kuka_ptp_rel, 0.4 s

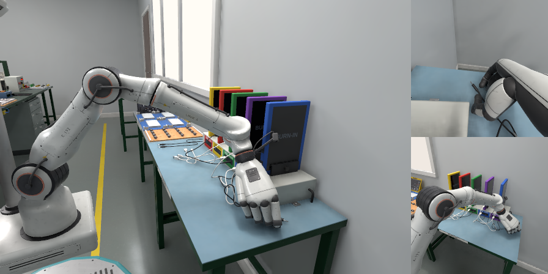R joints 23 32 83 -59 65 105, 668 -389 0, 35 -8 -93, -44 -89 -9, 11, tips 24 43 154, 25 90 156, 9 62 105, -14 57 94, -31 55 84. Torso joints 272. Base. Camera 187 -812 452, 47 83 -30, 88 -48 2

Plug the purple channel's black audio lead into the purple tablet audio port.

GRIP(2.6)
SET_thumb({thumb_x 0.0, thumb_y 5.0, thumb_z 0.0})
SET_index({index_x 0.7, index_y -7.8, index_z -0.4})
